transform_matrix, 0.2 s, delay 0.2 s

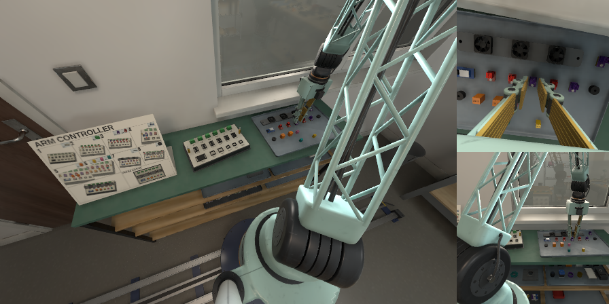R 573 -425 872, -1 0 -100, 4 -100 0, 26. Base. Camera 49 187 1495, 55 -18 -82, -31 -95 0
matrix: 0.999 0.036 -0.006 0.573 0.036 -0.999 0.001 -0.425 -0.006 -0.002 -1.000 0.872; gripper: 0.026
base: 0.000 0.000 0.000

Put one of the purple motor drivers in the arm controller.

matrix: 0.999 0.036 -0.002 0.574 0.036 -0.999 -0.002 -0.425 -0.002 0.002 -1.000 0.858; gripper: 0.007
